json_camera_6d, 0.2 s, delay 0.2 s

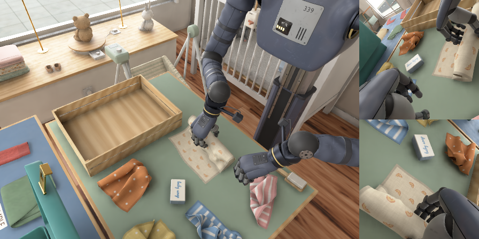R 111 81 955, 26 49 83, -76 64 -14, 39, tips 16 11 124, 21 67 126, 4 65 126, -13 64 122, -28 60 109. L 210 182 799, -3 69 72, 100 6 -1, 13, tips 15 -27 124, 15 -67 125, 6 -43 74, -10 -40 66, -21 -39 59. Base. Camera 1604, 3 -69 -72
{"right": {"position": [0.111, 0.081, 0.955], "rotation": [0.596, 0.593, -0.541, -0.758, 0.638, -0.136], "gripper": 0.039, "thumb": [0.016, 0.011, 0.124], "index": [0.021, 0.067, 0.126], "middle": [0.004, 0.065, 0.126], "ring": [-0.013, 0.064, 0.122], "little": [-0.028, 0.060, 0.109]}, "left": {"position": [0.210, 0.182, 0.799], "rotation": [0.054, -0.723, 0.689, 0.998, 0.060, -0.015], "gripper": 0.013, "thumb": [0.015, -0.027, 0.124], "index": [0.015, -0.067, 0.125], "middle": [0.006, -0.043, 0.074], "ring": [-0.010, -0.040, 0.066], "little": [-0.021, -0.039, 0.059]}, "base": [0.000, 0.000, 0.000]}

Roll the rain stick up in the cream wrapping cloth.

{"right": {"position": [0.108, 0.084, 0.954], "rotation": [0.595, 0.594, -0.541, -0.683, 0.729, 0.050], "gripper": 0.024, "thumb": [0.016, 0.035, 0.121], "index": [0.020, 0.054, 0.122], "middle": [0.004, 0.058, 0.123], "ring": [-0.013, 0.061, 0.121], "little": [-0.028, 0.060, 0.109]}, "left": {"position": [0.210, 0.182, 0.799], "rotation": [0.054, -0.724, 0.688, 0.998, 0.060, -0.015], "gripper": 0.013, "thumb": [0.015, -0.027, 0.124], "index": [0.015, -0.066, 0.125], "middle": [0.006, -0.043, 0.074], "ring": [-0.010, -0.040, 0.066], "little": [-0.022, -0.040, 0.059]}, "base": [0.000, 0.000, 0.000]}
